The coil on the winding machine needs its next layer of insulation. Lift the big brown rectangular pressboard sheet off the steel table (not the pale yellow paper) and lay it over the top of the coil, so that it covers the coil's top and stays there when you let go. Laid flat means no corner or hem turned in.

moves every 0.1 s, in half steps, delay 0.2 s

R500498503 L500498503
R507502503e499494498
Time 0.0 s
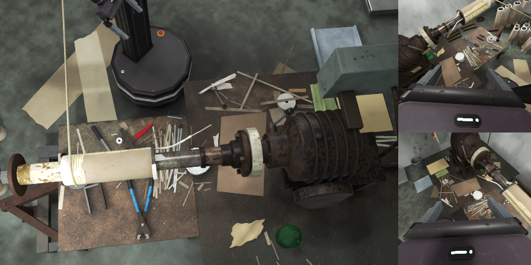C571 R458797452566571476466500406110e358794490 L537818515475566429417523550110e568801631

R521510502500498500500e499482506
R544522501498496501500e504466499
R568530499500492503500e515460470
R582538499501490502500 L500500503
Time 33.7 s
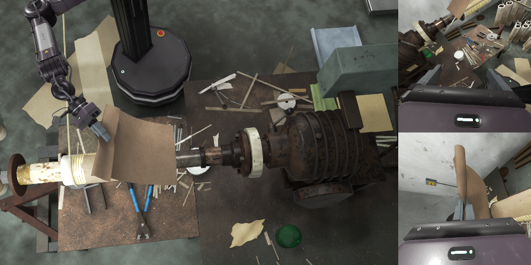C571 R440817350567534434450587494003e371808468 L536830515475566429417523550110e568814631

R438554495499500506500
R438554495499500508500
R441552495499502508500
R443554496499502508500e500506500
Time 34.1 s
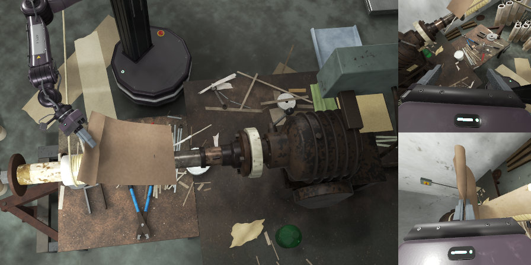C571 R426829349566536434447584493003e368808472 L536830515475566429417523550110e568814631

R445554495499500508500e503508493
R445552495498500511500e503506490
R449550497500500510500
R449546497499500508500
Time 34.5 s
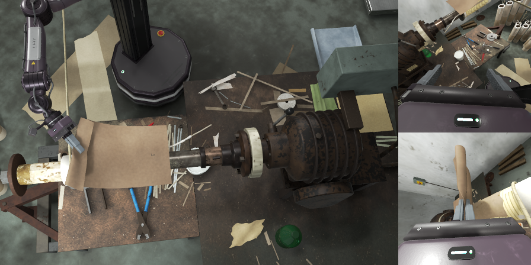C571 R413842347563540433441581493003e368808472 L536830515475566429417523550110e568814631

R449542497
R452536497500502503500
R459528497
R464522498
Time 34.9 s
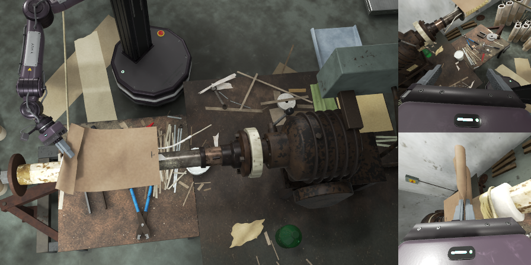C571 R402853346561543433437577492003e369809471 L536830515475566429417523550110e568814631

R476516500
R486508500
hold
R498498504
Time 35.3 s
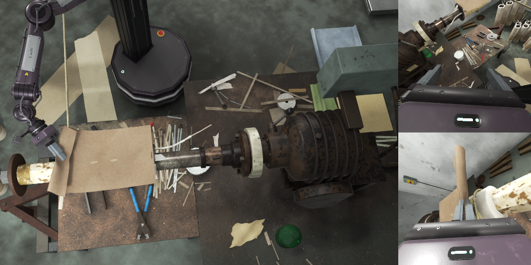C571 R394859345560543433436577492003e370811469 L536830515475566429417523550110e568814631

hold
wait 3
R501498504
R502496506
R501496504
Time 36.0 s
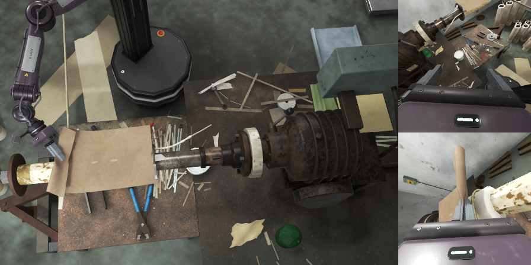C571 R393859345560543433436577492003e371811468 L536830515475566429417523550110e568814631

hold
hold
R491498501500498500500
R483496500
R483496500500498500500
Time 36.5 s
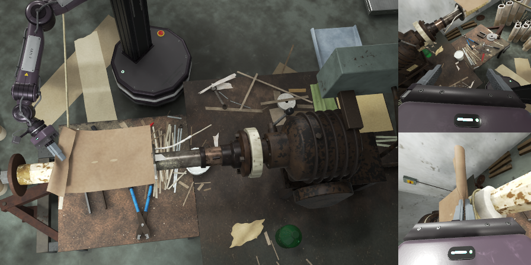C571 R393859345560543433436577492003e371811469 L536830515475566429417523550110e568814631

R488496501
R494496502
hold
hold
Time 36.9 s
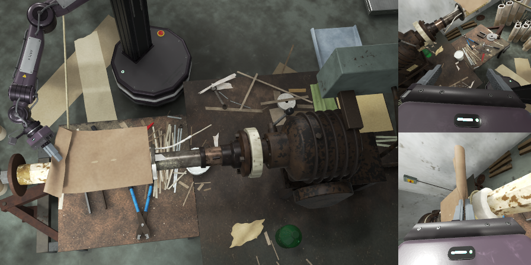C571 R390859344561543434437577492003e372811467 L536830515475566429417523550110e568814631

hold
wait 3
R500498503498500501540
R500498503498500501540
R500496503500500500540
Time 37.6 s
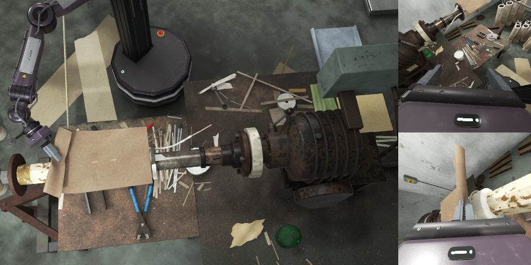C571 R390859344561543434437577491003e372811467 L536830515475566429417523550110e568814631

R500496503500500500540
R501496504500500500540
R501498504500500500533
hold
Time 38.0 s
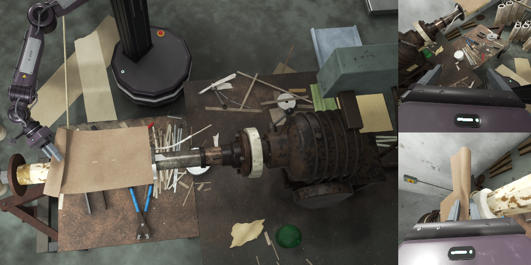C571 R390859344561543434436577491027e372812467 L536830515475566429417523550110e568814631

R501496504
hold
hold
hold
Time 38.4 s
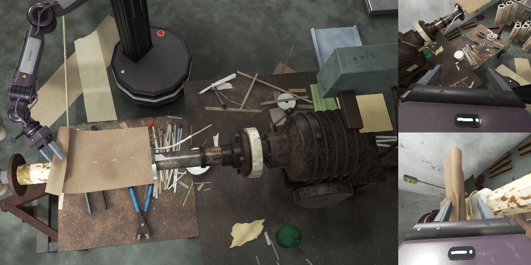C571 R390859344561543434436577491060e372811467 L536830515475566429417523550110e568814631

R490492502
R475484503
R463476504
R455470505501500502500
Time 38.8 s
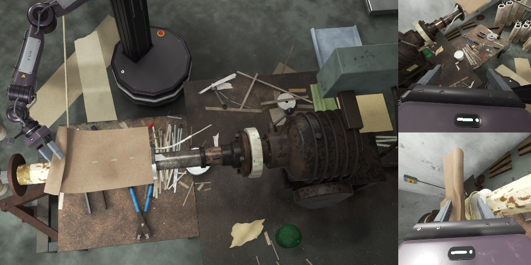C571 R388858344561543434436577491060e372811467 L536830515475566429417523550110e568814631

R457466505501500509500
R465464505503498515500
R477466506507498520497e519468479
R490474507506500523500e517470486
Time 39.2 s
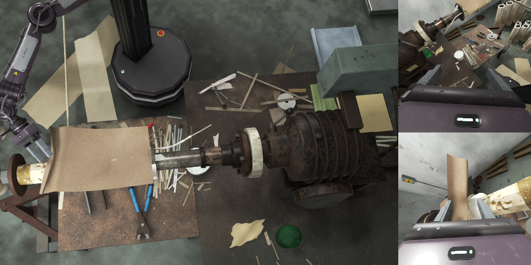C571 R379852344559546434433574492060e374809465 L536830515475566429417523550110e568814631

R499476506506500523495e510464493
R502476506506500525500e507458500
R503474508506498530500e513450498
R509474506506500533496
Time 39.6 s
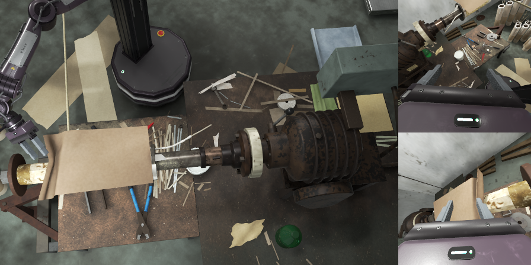C571 R377846345551559437422562495055e376801463 L537830515475566429417523550110e568814631

R515480504504502534500
R522486504500502534491
R528492502498504536500
R532498500494506533490
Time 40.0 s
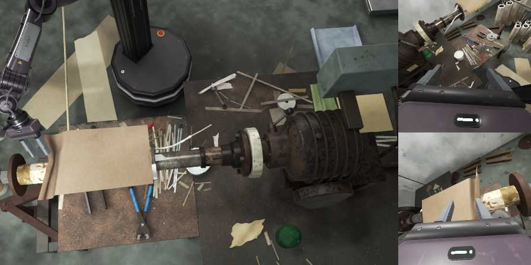C571 R379842345534572440409541498045e379789464 L536830515475566429417523550110e568814631

R538504498491508533500
R542508500489508532489
R543510499487508531500
R543508499486508532489
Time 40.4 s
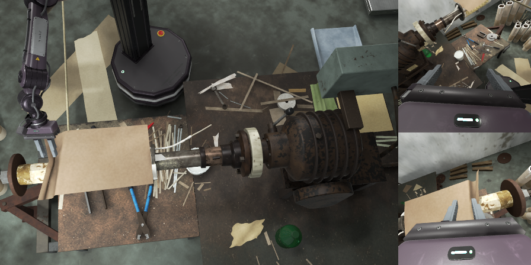C571 R387843344511576436401516501026e381781465 L536830515475566429417523550110e568814631

R545508498486508532500
R540506499488508528496
R536506499488508525500
R527504500492506520495
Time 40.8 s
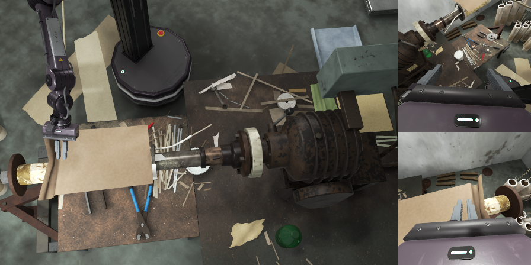C571 R397845343489569429401492507004e386777464 L536830515475566429417523550110e568814631

R517502503495502513500
R507498503
R502498503498500501500
hold
